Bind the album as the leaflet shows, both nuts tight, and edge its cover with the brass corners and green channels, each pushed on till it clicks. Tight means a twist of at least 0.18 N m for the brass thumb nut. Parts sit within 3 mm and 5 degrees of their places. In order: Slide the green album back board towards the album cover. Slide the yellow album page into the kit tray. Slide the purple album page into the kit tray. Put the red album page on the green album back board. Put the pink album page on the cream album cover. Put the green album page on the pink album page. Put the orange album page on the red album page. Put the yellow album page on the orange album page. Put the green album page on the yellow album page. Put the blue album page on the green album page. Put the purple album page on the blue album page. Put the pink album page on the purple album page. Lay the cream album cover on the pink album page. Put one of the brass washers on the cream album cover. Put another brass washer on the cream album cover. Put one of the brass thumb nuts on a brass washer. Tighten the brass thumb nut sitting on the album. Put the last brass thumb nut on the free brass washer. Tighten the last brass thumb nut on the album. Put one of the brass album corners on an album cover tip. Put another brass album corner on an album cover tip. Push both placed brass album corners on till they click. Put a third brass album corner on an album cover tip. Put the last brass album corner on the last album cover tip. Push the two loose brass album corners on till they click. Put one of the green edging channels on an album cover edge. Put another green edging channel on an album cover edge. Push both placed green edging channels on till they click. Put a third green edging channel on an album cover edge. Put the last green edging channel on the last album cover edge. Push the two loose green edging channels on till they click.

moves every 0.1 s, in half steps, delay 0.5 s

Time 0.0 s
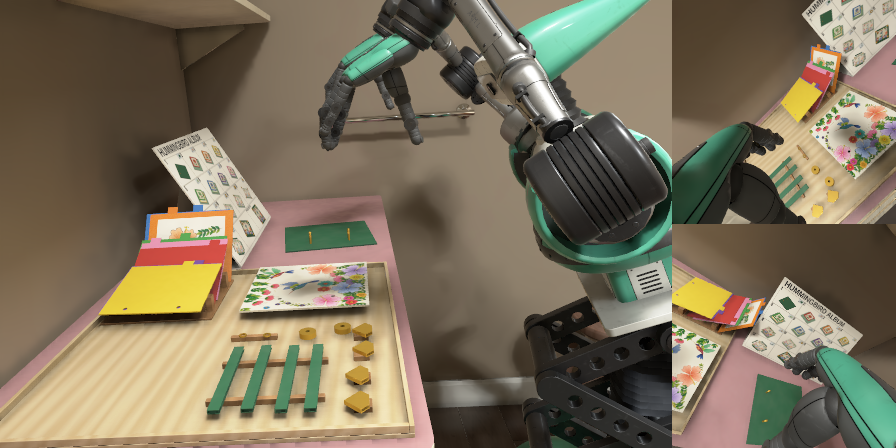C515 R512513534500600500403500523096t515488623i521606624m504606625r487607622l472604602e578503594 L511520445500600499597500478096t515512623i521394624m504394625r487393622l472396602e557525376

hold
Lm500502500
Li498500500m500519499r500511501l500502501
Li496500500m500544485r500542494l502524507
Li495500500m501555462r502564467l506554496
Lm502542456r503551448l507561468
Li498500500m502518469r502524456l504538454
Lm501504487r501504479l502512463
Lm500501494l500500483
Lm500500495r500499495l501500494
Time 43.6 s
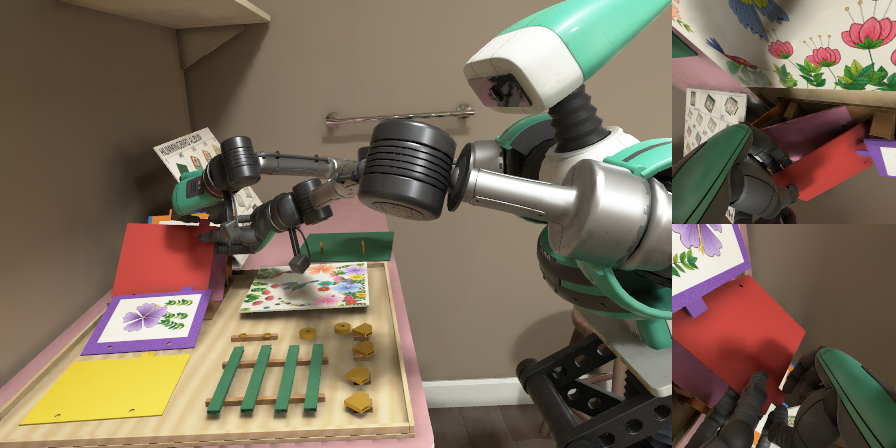C515 R436558502500558582400499500006t518531607i518561609m506544564r490543557l478541552e520545521 L439567495400499499502438422011t515465625i521440626m504439625r487439622l473441610e518525403

Ri502488493 Lt504472485i499521492m500508496r500504499l500503499
Rt501514492i502486491l501499500 Lt505466478i498525488m500510495r501505498
Rt501517490i502482488m500500501r500500501l501499501 Lt505467479
Rt501519489i502481487 Lm500507497l500502500
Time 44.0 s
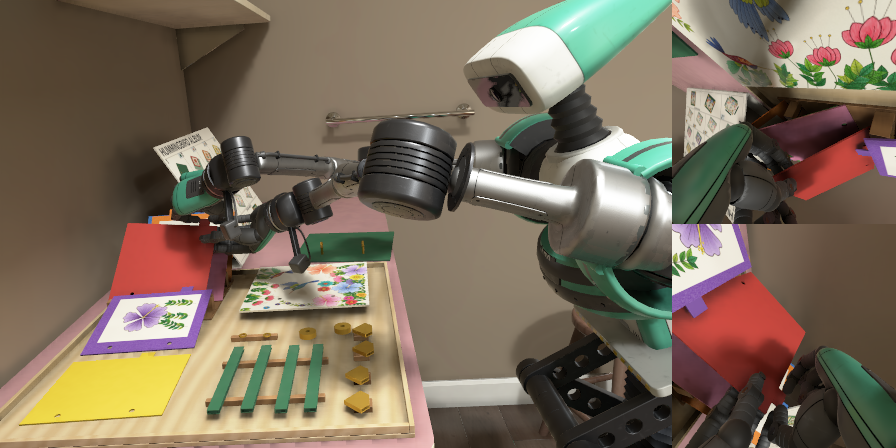C515 R436559502500558581400499500007t518531607i518561609m506545563r490543556l478542551e520545521 L439567495400499499502438422004t515459624i521441626m504439625r487439622l472440610e518525403

Rt501522487i501479485 Lt505468480
Rt503524485i503477484 Ll501503499
Lm501508497l502503499
hold
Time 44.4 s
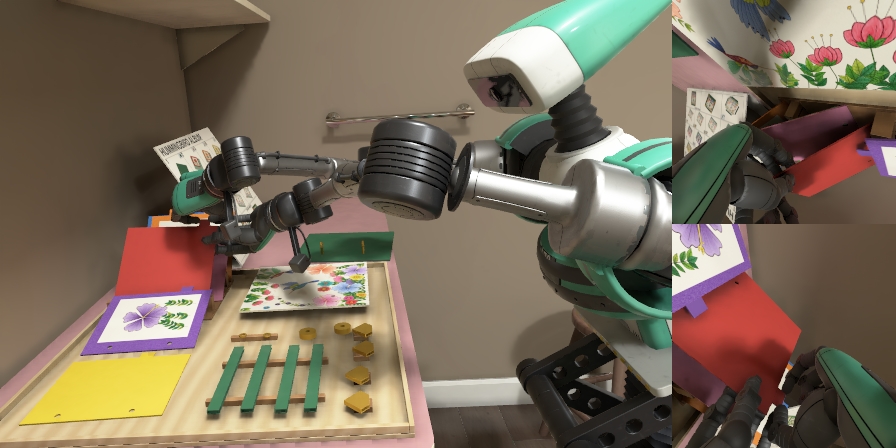C515 R436558502500558582400499501007t519531607i521561609m506545562r490543555l478542550e520545521 L439567495400499499502438422000t516454622i524444625m504442623r488441621l473442609e518525403

hold
R501498498t501513493i502487493
R501496496t500500499i500499500
R500492494t500499500i500501500 L500494500
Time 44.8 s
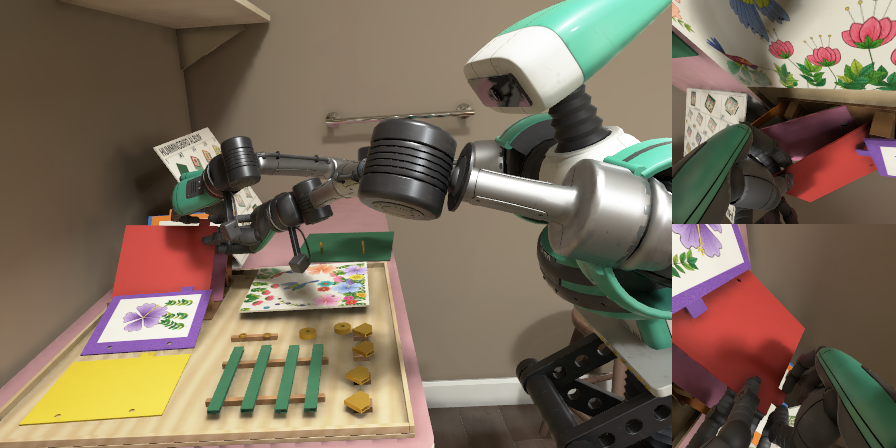C515 R436559502500558582400499500006t517531608i518561608m506545563r490543556l478542551e520545521 L439567495400499499502438422000t515454622i523444626m504442624r488441621l472442609e518525403

R501490490t500498500i500502500 L501488503
R501484484t500497500i500503500 L503482503i497526487l501500500
R502480482t500495500i500506500m500499502r500499502l500499501 L506486502l499500500
R502484486t500493500i499508499m500499506r500498503l501498503
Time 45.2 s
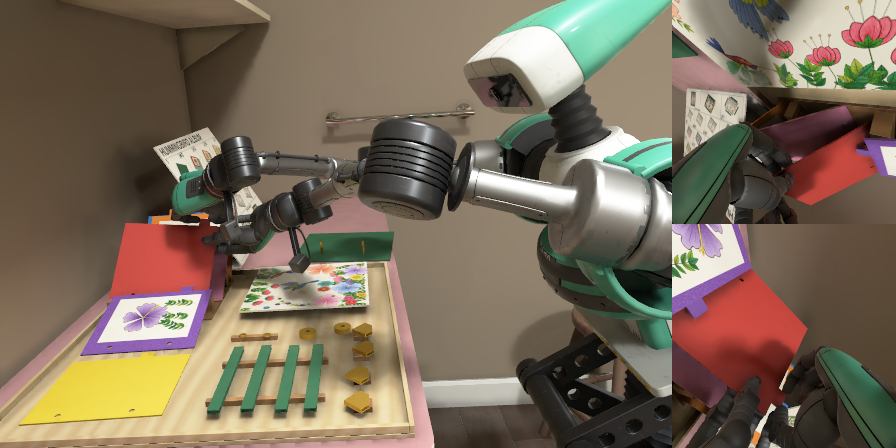C515 R436558501500558582400499500006t517531608i518561608m506545563r490543556l478542551e520544520 L439567495400499499502438422000t516454622i523444626m504442624r488442621l473443609e518525403

Rt500496499r500498507l501498505 L500498500
Rm500500506r500500504
Rm500500506r500499503
Rr500500502l500500502 Lt505470482
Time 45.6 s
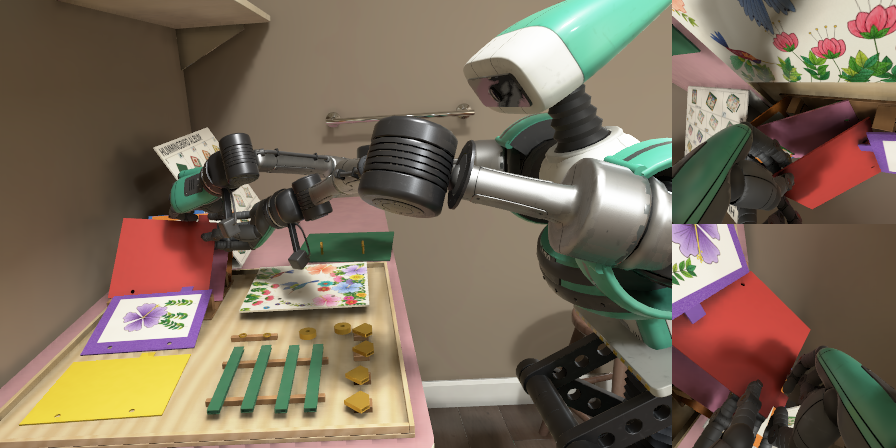C515 R436556499500558582400499500010t517528608i518563608m506545563r490543556l478542551e520543517 L439565495400499499502438421000t516454622i521443626m504443624r488442621l474444608e519523403

hold
Rm500500501r500500502l500500502
R502498501r500500502l500500502 L502500501
hold
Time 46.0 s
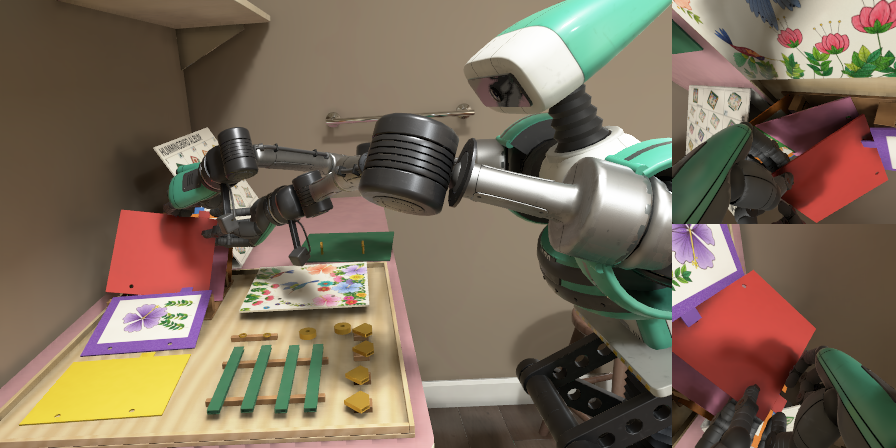C515 R436555498500558582400499500018t517523607i517570607m506544569r490541562l479540556e519543517 L439564495400499499502438421000t515453622i521443626m504443624r488442620l473444608e519523403

Rm500500501r500499501
R500498500r500499501
hold
R501480496
R502450492496500501500
R505426497485500502500
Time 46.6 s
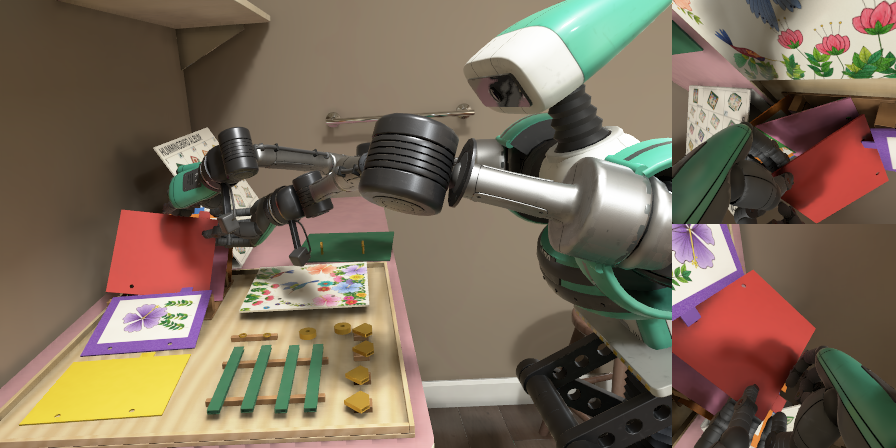C515 R436555498500558582400499500018t517524607i517570607m506544574r490540566l478539559e519543517 L439564495400499499502438421000t515453622i520443626m504443624r488442620l473444608e519523403

R512418516473500500500
R520428538465500499500
R526448550462500501500 Lt505471482i499528486
R533466556462500501500
R536476559460500500500e523506572
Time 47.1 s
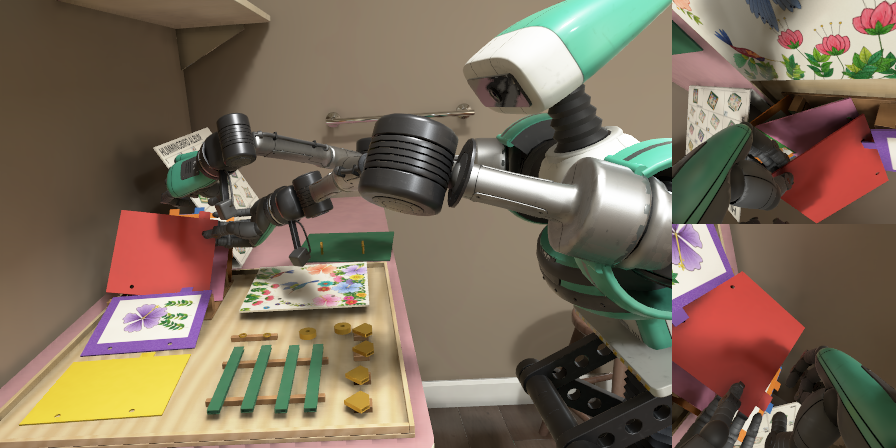C515 R436546497499562579400498500018t517524607i517570607m506544575r490540566l478539559e519538516 L439564495400499499502438421000t515453622i520443626m504443624r488442620l473444608e519523403

R537480562460500500500e528508572 L501482504
R538480565462500501500 L501456511e501500498
R543478564462502501500 L512430508
R547482565460502500500 L529426494
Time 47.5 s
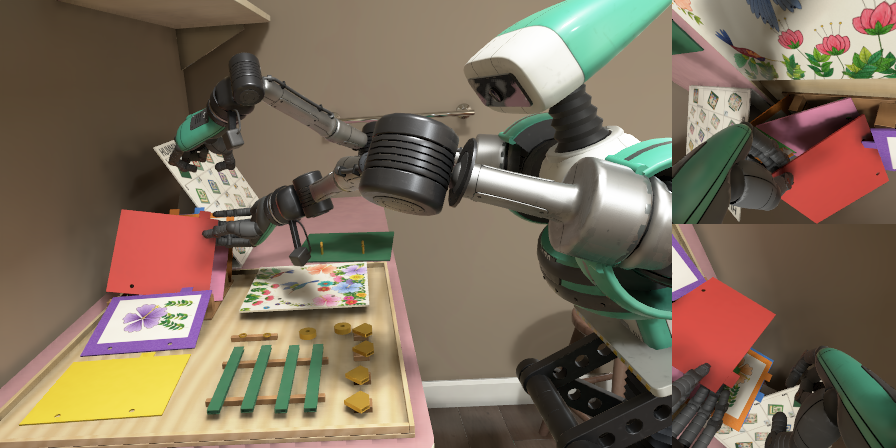C515 R441535506499581559400498500018t517524607i517570607m506544575r490540566l478539559e522536526 L439564495400499499502438422000t515453622i520443626m504443624r488442620l473444608e519523403

R559488565463500499500 L552430481
R579496563469500499500e558524575 L577448463
R593502559473500500500e576518585 L593464452
R600504555477500499500e593510586 L598474447e522458436
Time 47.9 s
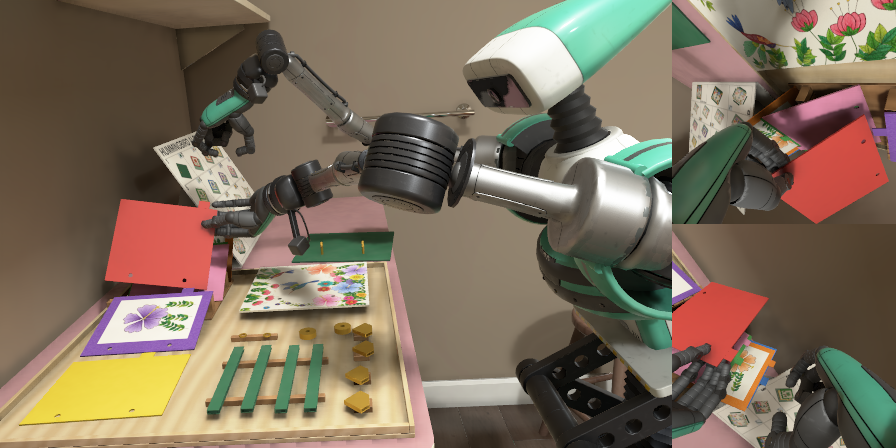C515 R450531518498594534400497501018t517524607i517570607m506544575r490540566l478539559e529538541 L440557496400499499502438422000t515453622i520443626m504443624r488442620l473444608e519522403

R587506544482500498500e584506566 L597486445
R560504529486500498500 L596492442
R533504515 L594500441t505471483r500502500
L589502442
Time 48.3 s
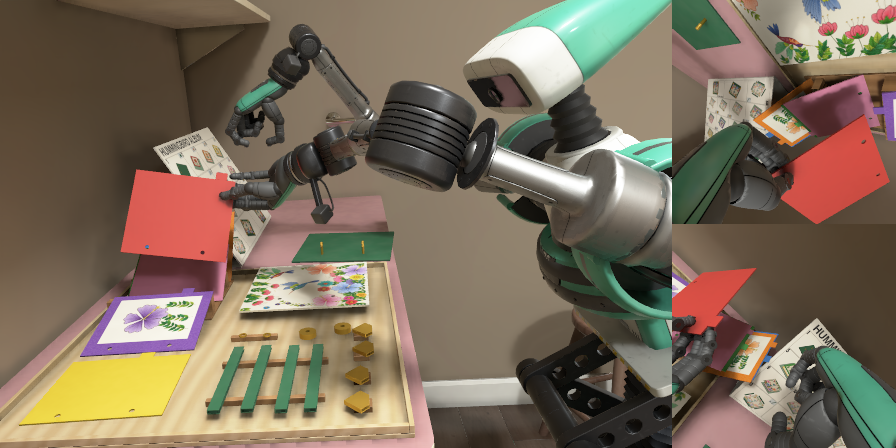C515 R462530529497599513400497501018t517524607i517570607m506544575r490540566l478539559e537542552 L452546491400499499501438422000t515453622i520443626m504443624r488442620l473444608e521515395

R502502501 L569502455
L534500477
hold
hold
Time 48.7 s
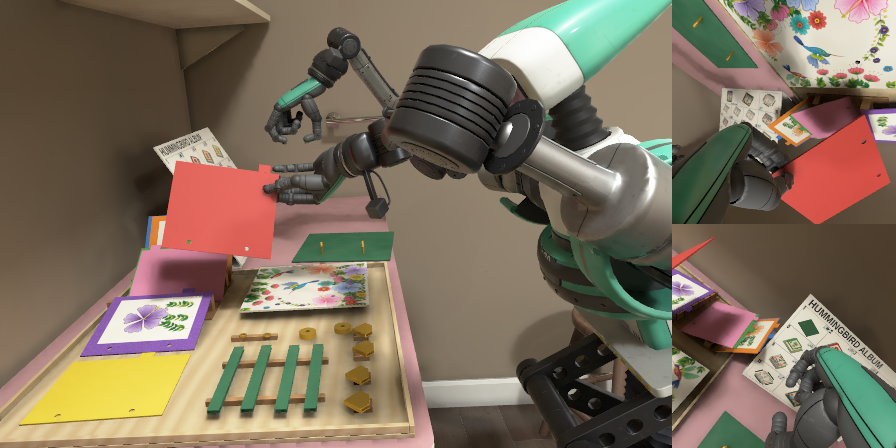C515 R479531537497600500400497502018t517524607i517570607m506544575r490540566l478539559e554545566 L473543479400499499501438421000t515453622i520443626m504443624r488442620l473444608e526508381

hold
hold
hold
Rt500498504i499503506m500500504r500500501
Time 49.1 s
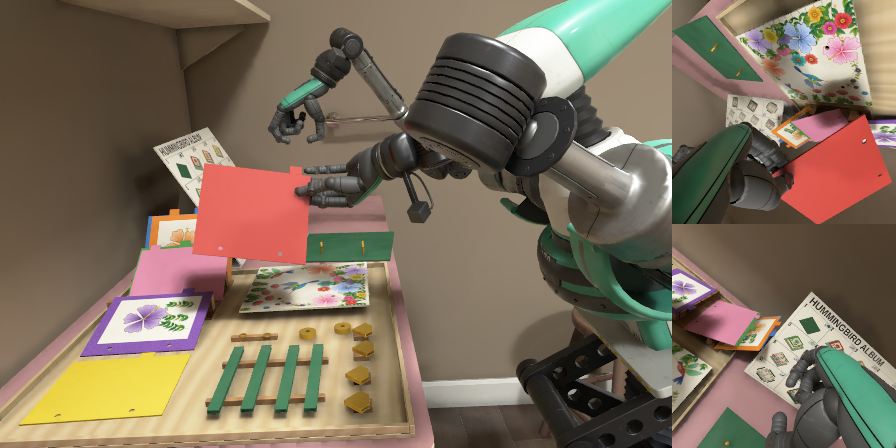C515 R479532537497600500400497502018t517524607i517570607m506544575r490540566l478539559e556545567 L484543472400499499502438421000t515454622i520444626m504443624r488442621l473444608e529506373

Rt501489513i500514515m499501520r500498512l501498506 Li499528485r500503499
Rt502476517i501527517m498522542r498512541l501500526
Rt498469511i503530509m498555544r497539553l497523546
Rt498476504i505519502m499554529r496565540l492558539
Rt497488500i504508499m500537509r499549517l492562516
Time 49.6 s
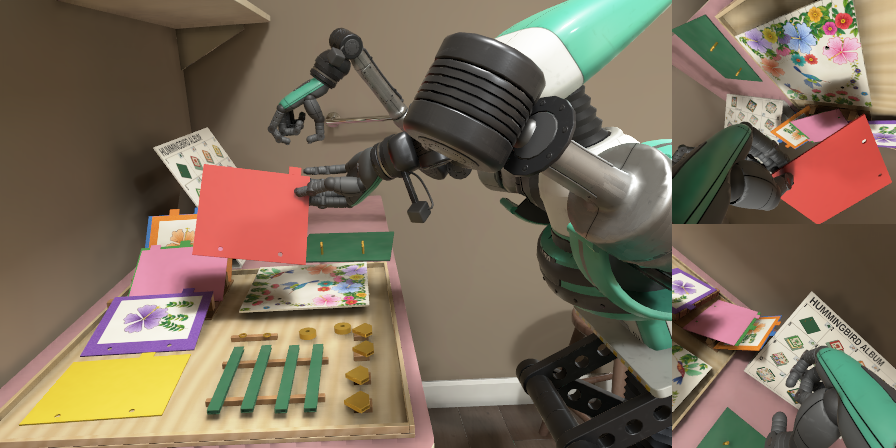C515 R479532537497600500400497502018t517523607i517570608m506544575r490540566l478539559e556545567 L484543472400499499502438421000t515454622i520444626m504443624r488442621l473444608e529506373

Rt499495499m500518500r501525501l496538498
Rr501512498l500517494
hold
B500492501
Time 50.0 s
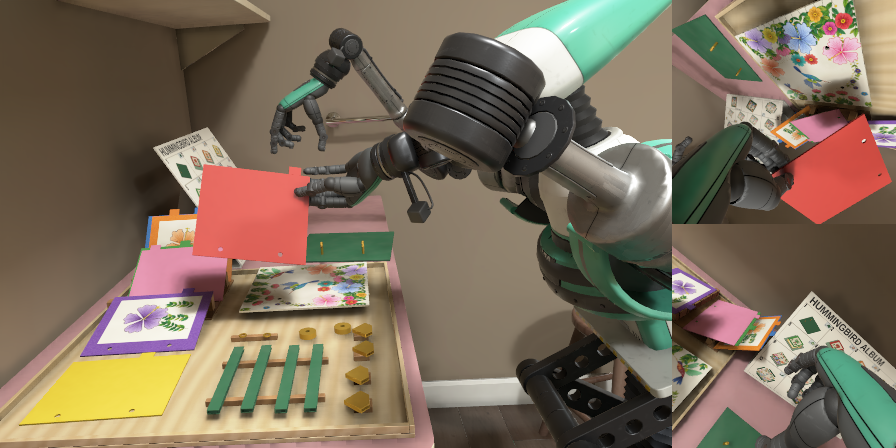C515 R479532537498600500400498502088t516493624i519604625m504589625r487575621l476561607e556545567 L484543472400499499502438421000t515454622i520444626m504443624r488443621l473444608e529506373

Lt505472484 B500478501
L502500507497500501500 B500465501
L502500513e503492503 B499457500
B499457500
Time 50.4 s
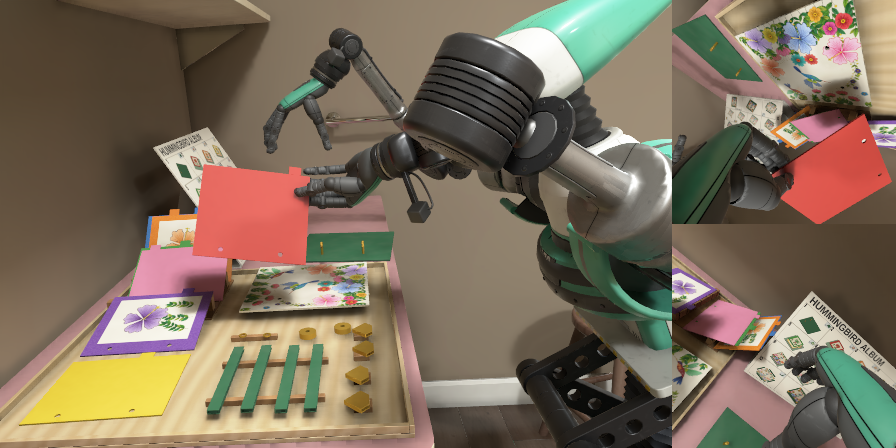C515 R479532537498600500400497502096t515488623i521606624m504606625r488605622l472603603e555545567 L484543472400499499502438421000t515454622i520444626m504443624r488443621l473444608e529506373

B500464500
B500476500
hold
hold
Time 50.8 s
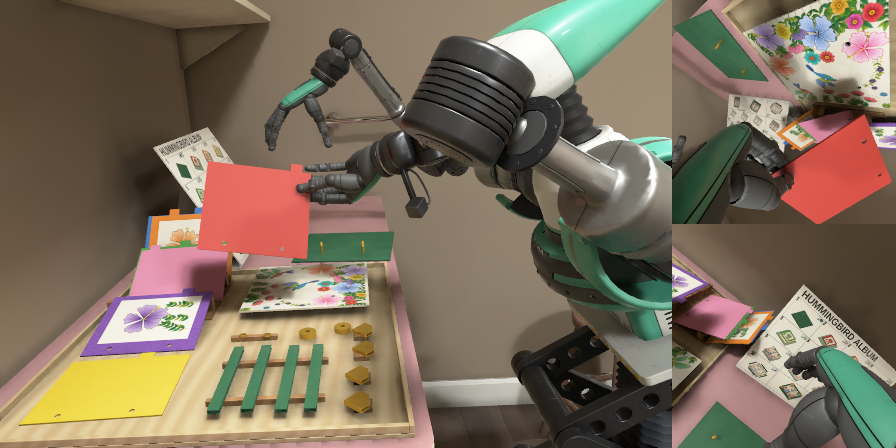C515 R479532550498600500400498502096t515488623i521606624m504606625r488606622l472604602e556545580 L484543485400499499502438422000t515454622i520444626m504443624r488443621l473444608e530505386

hold
hold
hold
Li498529484m501506497
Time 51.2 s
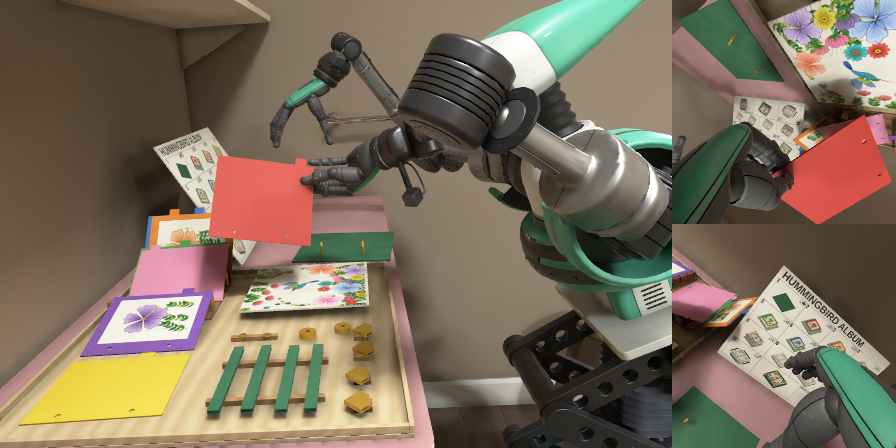C515 R480532562498600500400498501096t515488623i521606624m504606625r488606622l472604602e556545591 L485543496400499498502437422000t515454622i520444626m504443624r488443621l473444608e531505397

hold
hold
hold
hold
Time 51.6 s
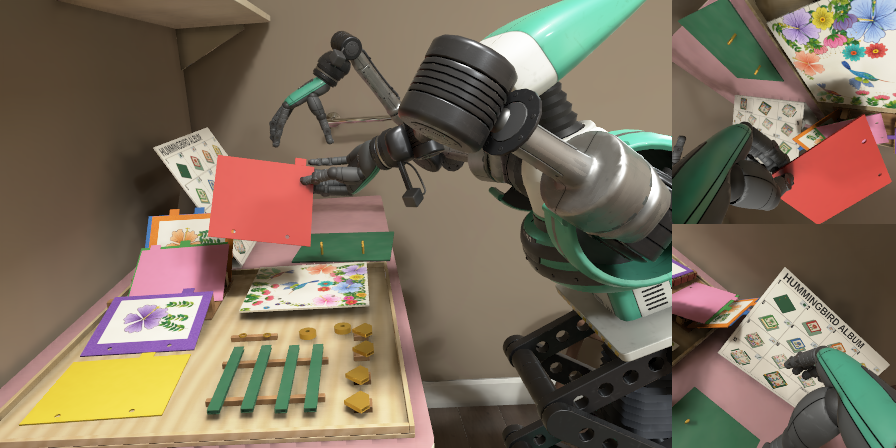C515 R480532561497600500400497501096t515488623i521606624m504606625r488606622l472604602e556545591 L485543495400499498502438422000t515454622i520444626m504443624r488443621l473444608e531505397

hold
hold
hold
hold
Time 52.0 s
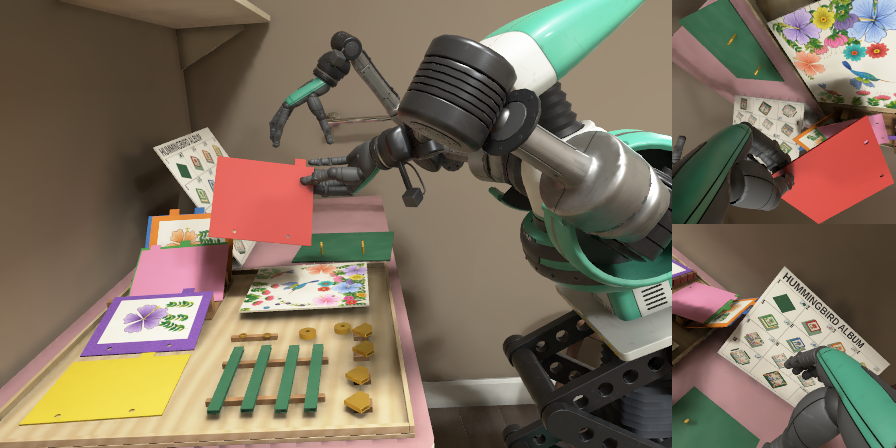C515 R480532561498600500400498501096t515488623i521606624m504606625r488606622l472604602e556545591 L485543495400499498502438422000t516454622i522444626m505443624r488443621l473444608e531505397

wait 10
Lt505473485i497529484r500504499
R497488489496496499500t500510501i500491501m500495500r500495500l500497502 L502482494501504496500
R492462466489484494500t500516501i500485501m500489500r500489500l500493504e467478479 L505444483506512487500
R488444446482476490500t500516501i500486501m500488500r500488500l500492504e457458470 L507416471510518482500
R488440438480474490500t500514500i500488500m500488500r500488500l500492504e462450469 L506410466513520479500
R486448437480474490500t500514500i500488500m500488500r500488500l500491503e463456465 L508420467514520477500
R485456441480474490500t500514500i500489500m500488500r500488500l500492503e465460464 L508434469512522476500
R484462438480472491500t500506500i500489500m500488500r500488500l500490501e466466462 L505444470511522478500
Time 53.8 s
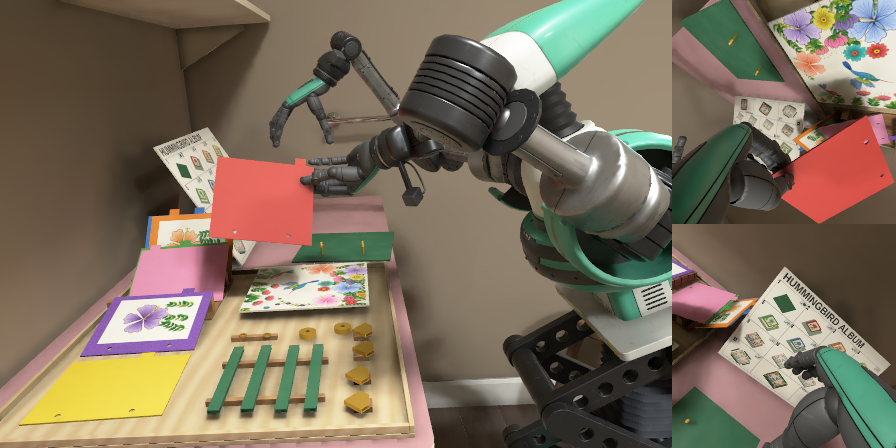C515 R479530559498600498400498499093t515493624i521600625m504604625r488603622l472603603e553543589 L485541495400501501499438421000t515454622i521444626m505443624r487443621l473444608e533504392

R484470436480474491500t500504500i500495500m500488500r500489500l500488500 L504460468511520478500m499505498r501505498
R483478434480474491500i500495500m500495500r500495500l500489500 L504474468512520476500
R484486432479474493500t500502500i500498500m500496500r500496500l500496500 L504486468514522477500
R484492432479474493500t499500500m500499500l500498500 L502494467514522477500
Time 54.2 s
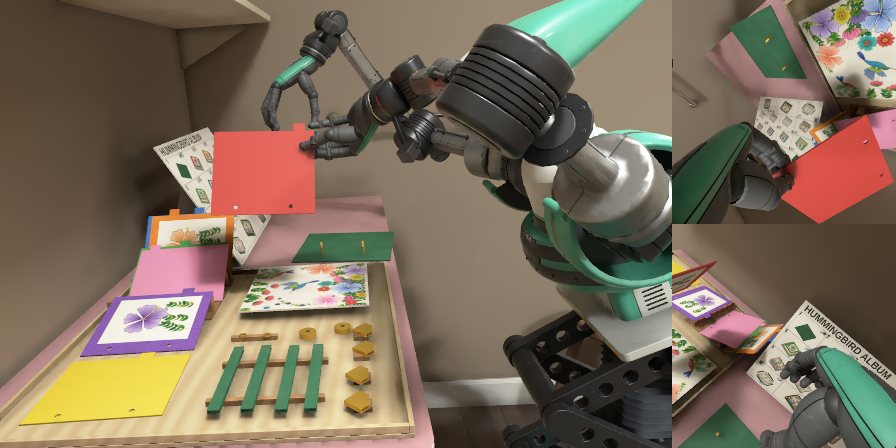C515 R477519547507599486402504482062t515510624i521585625m504590625r488589622l472593608e547535583 L486526489402515513481446418000t515454622i521444626m505443624r487443621l473444608e539505380

R484500430479474493500t500510499i500494499m500496499 L502502467512520476500
R483506428479474493500t499500500i500499500m500499500 L504508468509520478500
R482510425477474493500t501508499i500496500m500497500 L504512468511520478500
R483512421477474493500t500497500i500503500m500501500 L504512468512522476500
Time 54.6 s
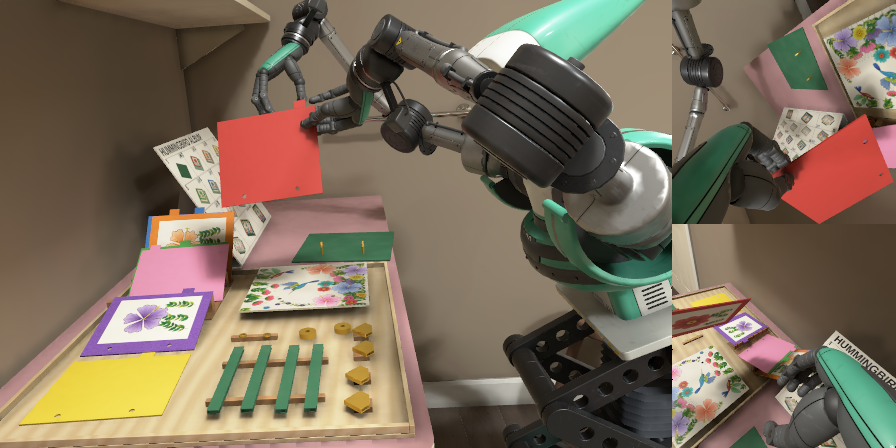C515 R474513533518595474408507461043t515518624i521575625m504576625r488576622l472578609e539529574 L488517483409529530460457419000t515455622i521444626m504443624r488444621l473444608e542511371

R482514417477474495500 L502510467512522476500
R481512414477476495500t500496501i500503500 L501508469512522476500
R480508410475476494500 L501504469512520476500
R484504426478482497500 L501500475508516482500
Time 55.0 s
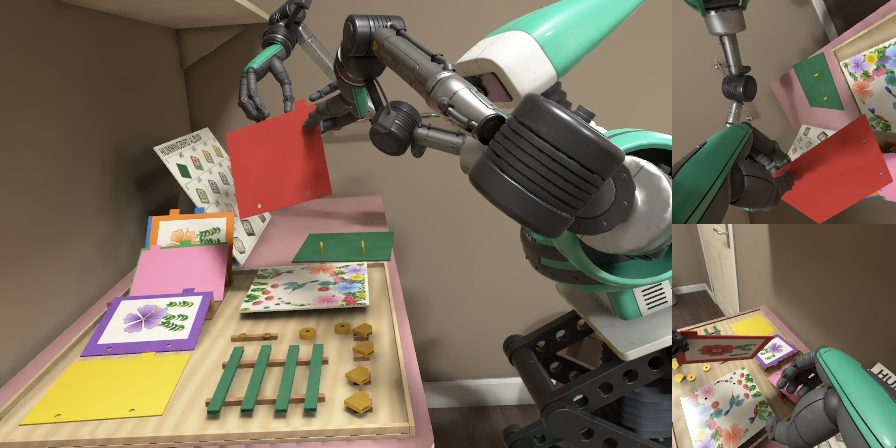C515 R471512518529589465418504443034t515523624i521571625m504573625r488574622l472576609e531530565 L489517476421540546442473423000t515455622i521444626m504443624r488444621l473444608e542520365

R492502460490492499500 L502498488503510490500e497502501
Re501496498
hold
hold
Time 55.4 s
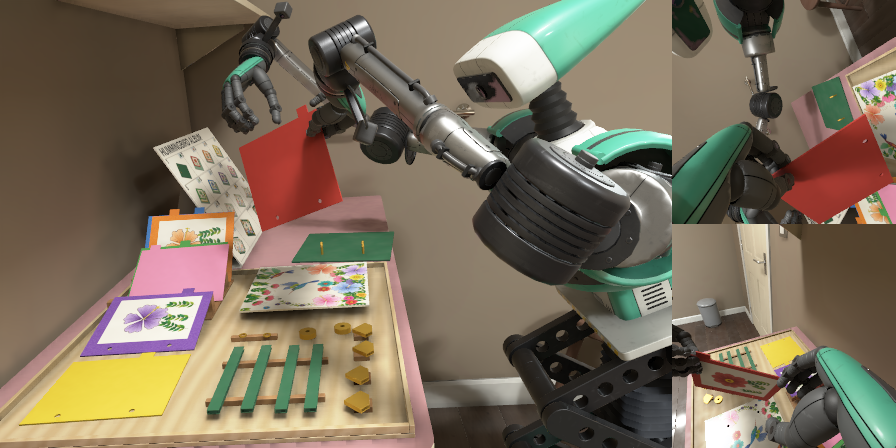C515 R466515497542579456432495427038t515520624i521573625m504574625r488574622l472576609e524532549 L490520469439548563425493434000t515455622i521444626m504443624r488444621l473444608e542530362

hold
hold
hold
R501498504 L501500503
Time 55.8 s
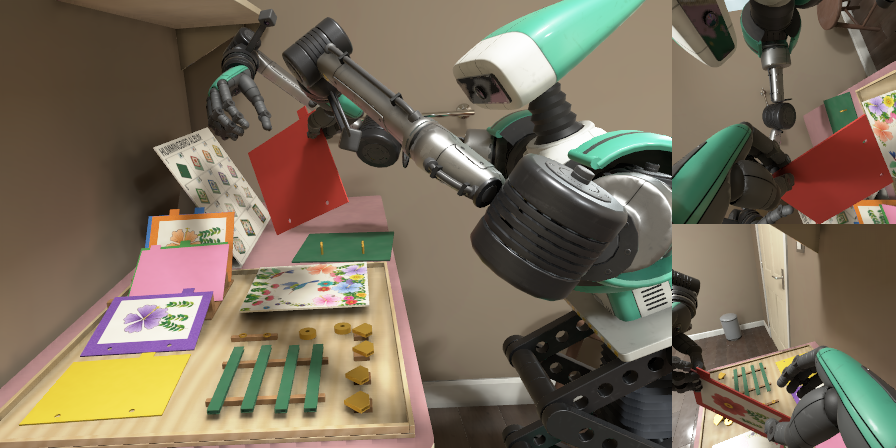C515 R465515489546576453437491423039t515520625i521574625m504574625r488574622l472576609e523532546 L490520467447550568421500438000t515455622i521444626m504443624r488444621l473444608e542531362

hold
hold
hold
R515528486t500506500i500495500m500496500r500495500l500495500
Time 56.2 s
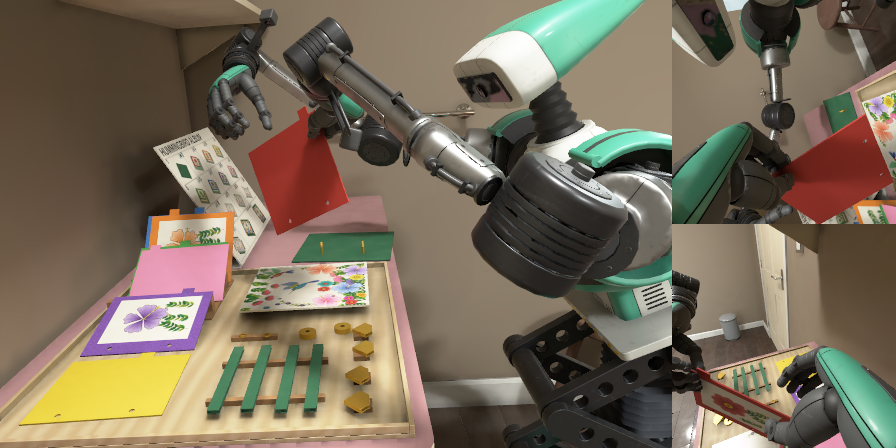C515 R465515489546576453437491423039t515520625i521574625m504574625r488574622l472576609e523532546 L490520467446550568421500438000t515455622i521444626m504443624r488444621l473444608e542530362

R529554474501500498500 L502498501
R532560472t500506500i500495500m500496500r500495500l500495500
R527544475t500505500i500495500m500496500r500495500l501495500
R517524485t500505500i500495500m500496500r500495500l501495500
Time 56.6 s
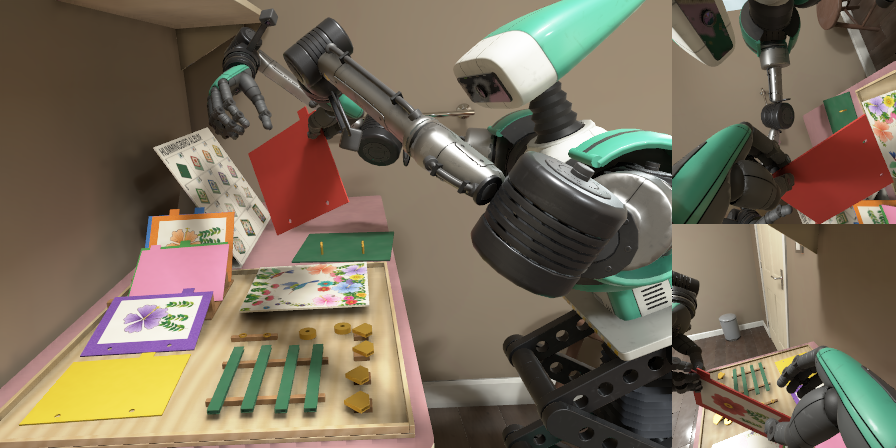C515 R465515490546576453436491423039t515520625i521574625m504574625r488574622l472576609e523531546 L490520467446550568421500438000t515455622i521444626m504443624r488444621l473444608e542530362

Rt500505500i500495500m500496500r500495500l500495500
Rt500505500i500495500m500496500r500495500l500495500
R500500500t500505500i500495500m500496500r500495500l500495500
Rt500505500i500495500m500496500r500495500l500495500
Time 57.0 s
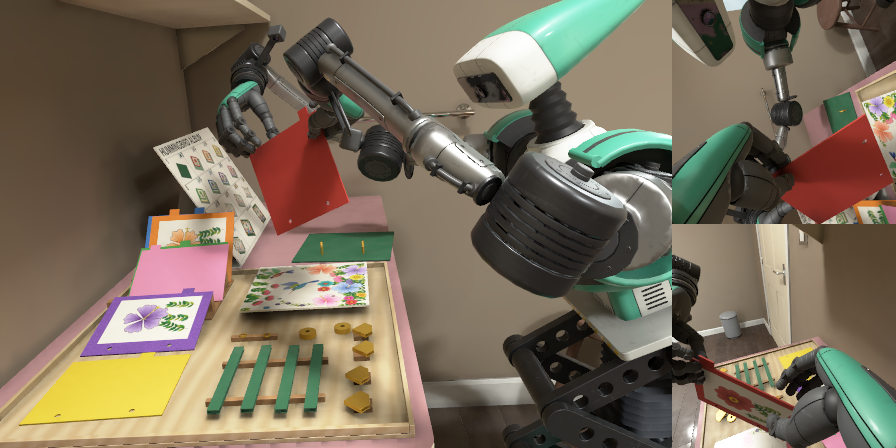C515 R470525485546576453436492423028t515526625i521568625m504570625r488569622l472571609e524545552 L490520467446550568421500438000t515455622i521444626m504443624r488444621l473444608e542530362

Rt500505500i500495500m500496500r500495500l500495500
Rt500505500i500495500m500496500r500495500l500495500
Rt499505500i500495500m500496500r500495500l500495500
Rt499505500i500494500m500496500r500495500l500495500
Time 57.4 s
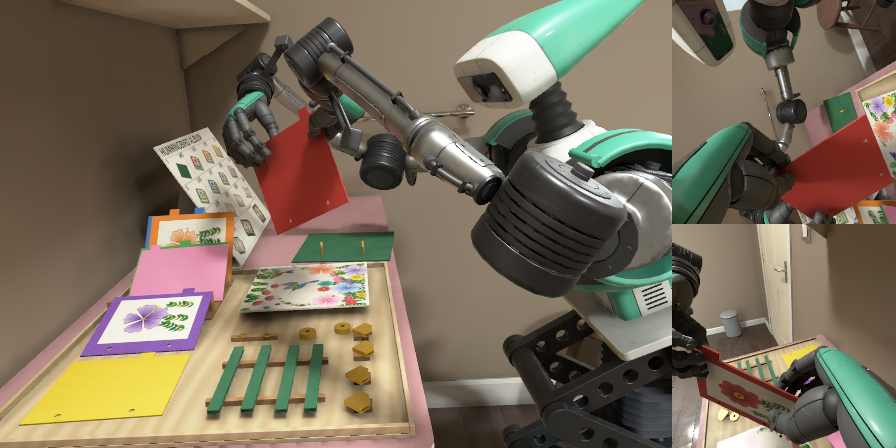C515 R471527484546575453436491423017t515531625i521563625m504566625r488563622l472566609e524546553 L491520467446550568421500438000t515455622i521444626m504443624r488444621l473444608e542530362

Rt500505500i500495500m500496501r500495500l500495500
Rt500502499i500499499m500496500
Rm500495500r500499499
Rt500504499i500496499m500499500r500498499l500498500
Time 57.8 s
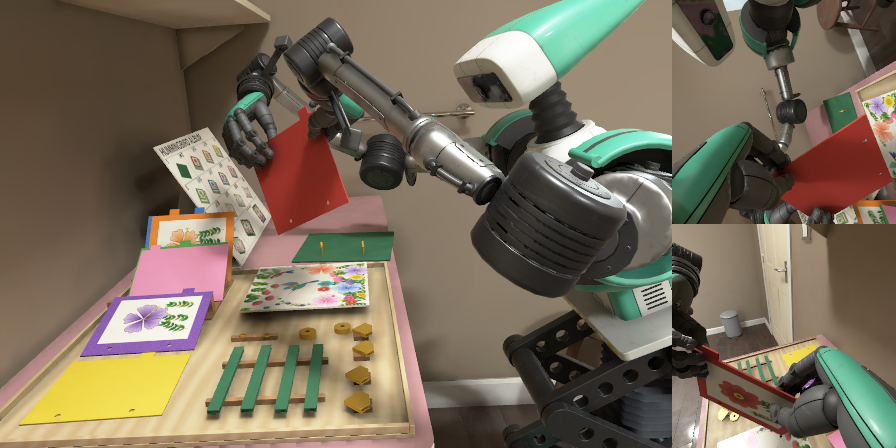C515 R471527484546575453436491423005t516538625i521556626m504560625r488556622l472558609e524546553 L491520467446550568421500438000t515455622i521444626m504443624r488444621l473444608e542530362

Rt502520493i499488496m500497498r500497499l500497500
Rt504534484i498480492m500493496r501496498
Rt506543474i497475487m501490494r501494497l501497499
Rr501493497l502497499
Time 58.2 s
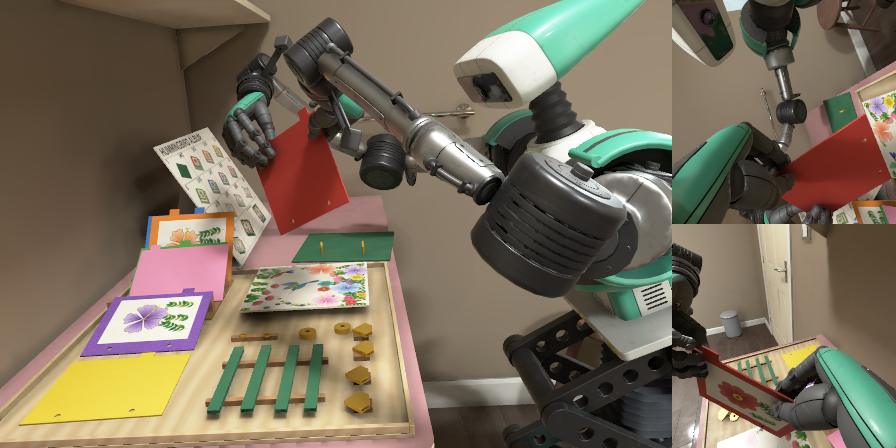C515 R471527484546575453436491423000t515539626i521554626m504556626r487553622l472553609e524546553 L491520467446550568421500438000t515455622i521444626m504443624r488444621l473444608e542530362

Ri498475487r501494497
R501498498500500500500
hold
hold
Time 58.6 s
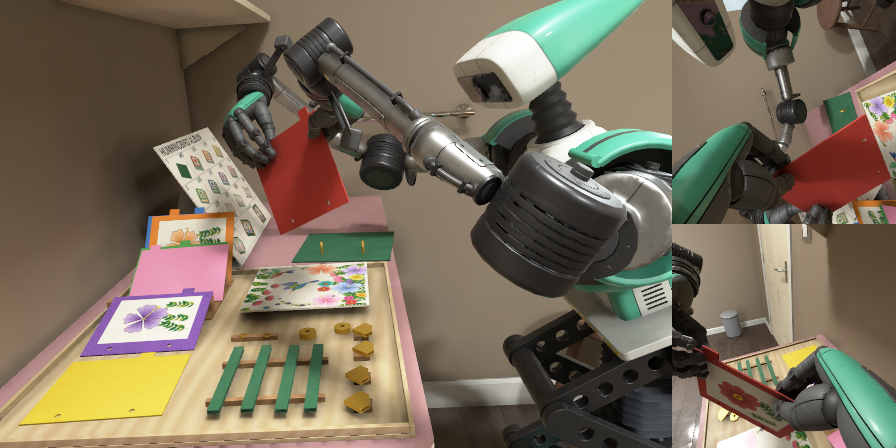C515 R471527484546575453437491423000t515541625i521552626m504553624r488552622l472551610e524546553 L491520467446550568421500438000t515455622i521445626m504443624r488444621l473444608e542530362

hold
Lt502485493i499516493m501502499r500502499
Lt500501500i500501500m500501500r500500501
Li500499500m500499500r500499500l500499500
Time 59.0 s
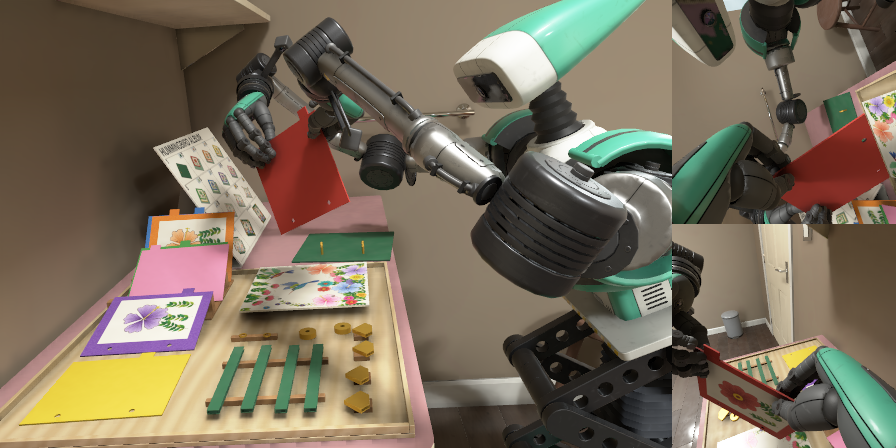C515 R471527484546575453437491423000t515542625i521552626m506552624r488552621l472551609e524546552 L491520467446550568421500438000t515455622i521445626m504444624r488444621l473444608e542530362

Lt500501500i499498500m499498500r500498500l500498500
Lt500501500i499498500m500497500r500497500l500497500
Lt500502500i500497500m500496500r500496500l500496500
Lt500511501i500492500m500491501r500491500l500491500
Lt500519501i500489500m500488501r500490500l500490501
Ri498474487m499492496r501496498l501498499 Lt499521501m500491501r500491500l500489501
Lt499511500m500497500
